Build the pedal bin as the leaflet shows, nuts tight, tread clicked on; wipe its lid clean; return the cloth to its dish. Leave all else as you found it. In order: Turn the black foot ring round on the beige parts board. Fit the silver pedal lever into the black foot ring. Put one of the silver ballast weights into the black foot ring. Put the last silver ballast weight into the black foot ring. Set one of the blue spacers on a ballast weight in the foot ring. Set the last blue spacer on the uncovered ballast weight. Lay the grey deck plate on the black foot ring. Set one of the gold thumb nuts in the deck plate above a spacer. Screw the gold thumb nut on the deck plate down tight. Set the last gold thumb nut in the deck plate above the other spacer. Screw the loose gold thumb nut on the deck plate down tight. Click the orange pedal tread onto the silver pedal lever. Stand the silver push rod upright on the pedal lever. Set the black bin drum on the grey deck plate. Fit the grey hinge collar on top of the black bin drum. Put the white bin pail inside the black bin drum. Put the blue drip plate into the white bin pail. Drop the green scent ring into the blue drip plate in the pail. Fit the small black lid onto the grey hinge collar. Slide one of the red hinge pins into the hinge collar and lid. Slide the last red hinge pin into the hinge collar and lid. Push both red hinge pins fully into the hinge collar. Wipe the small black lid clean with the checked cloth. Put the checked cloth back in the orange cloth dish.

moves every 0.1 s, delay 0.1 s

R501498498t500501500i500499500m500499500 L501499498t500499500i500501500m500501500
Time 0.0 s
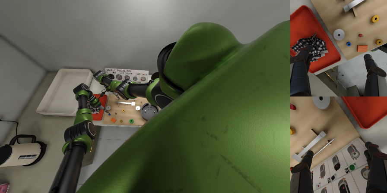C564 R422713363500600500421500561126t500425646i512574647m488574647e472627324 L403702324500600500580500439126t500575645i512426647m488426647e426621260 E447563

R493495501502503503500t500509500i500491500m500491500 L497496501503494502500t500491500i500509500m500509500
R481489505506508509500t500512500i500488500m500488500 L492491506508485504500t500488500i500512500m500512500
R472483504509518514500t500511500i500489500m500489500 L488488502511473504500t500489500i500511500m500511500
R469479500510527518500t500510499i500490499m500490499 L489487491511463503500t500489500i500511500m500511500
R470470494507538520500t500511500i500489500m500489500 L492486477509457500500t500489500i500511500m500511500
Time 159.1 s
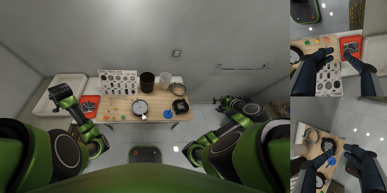C558 R625651325515594531545522413024t500479645i512520646m488520646e568654253 L376652323493600506402492520024t500521646i512480646m488480646e433653261 E500558

B502470503
B502457504
B502452505
R508502499 B502453504
B502462503
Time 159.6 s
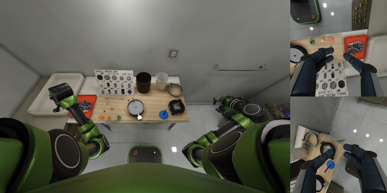C558 R626651325515594531545522413024t500479645i512520646m488520646e570654252 L377652323494600506402493520024t500521646i512480646m488480646e435653261 E500558

B501477502
hold
hold
hold
hold
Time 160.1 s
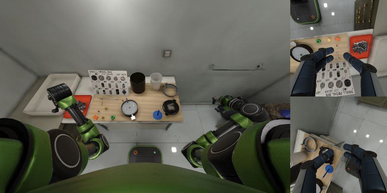C558 R623651325515594531545522414024t500479645i512520646m488520646e566655252 L374652323493600506402492520024t500521646i512480646m488480646e431653261 E500558

hold
hold
hold
hold
R496498499
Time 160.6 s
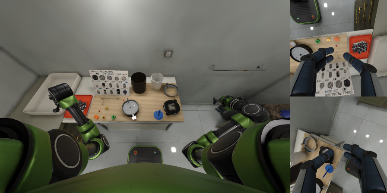C558 R624651325514594531545522413024t500479645i512520646m488520646e567654253 L375651323493600506402492520024t500521646i512480646m488480646e432653261 E500558

hold
hold
hold
hold
L504505499500491500500t500503500i500498500m500497500
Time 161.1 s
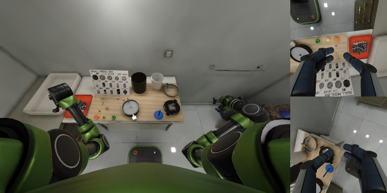C558 R625651325515594531545522413024t500479645i512520646m488520646e569654253 L376652323494600506402493520024t500521646i512480646m488480646e434653262 E500558

L505512500500481499500t500508500i500493500m500492500
L506519500500470499500m500493500
L507524500501464499500
L507526500502461500500
L509528500504461502500
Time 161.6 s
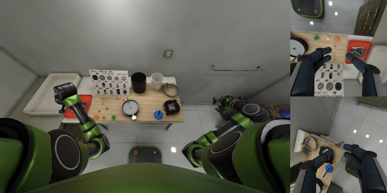C558 R625651325515594531545522413024t500479645i512520646m488520646e568654253 L377657323493600504400494495037t500528646i512474647m488473646e434653262 E500558

L509528500507465505500
L510528499510469507500
L510528499514472507500
L510528499517473506500
L510528499520474504500
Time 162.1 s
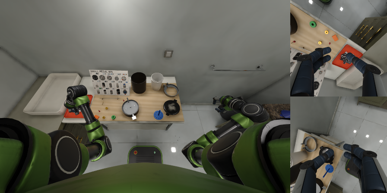C558 R625651325515594531545522413024t500479645i512520646m488520646e568654252 L381668324485598510414492449038t500528646i512473647m488473646e438654258 E500558

L509528499522473502500
L509529498524471499500
L509529498526469496500
L509529498528465491500
L509528498530461488500
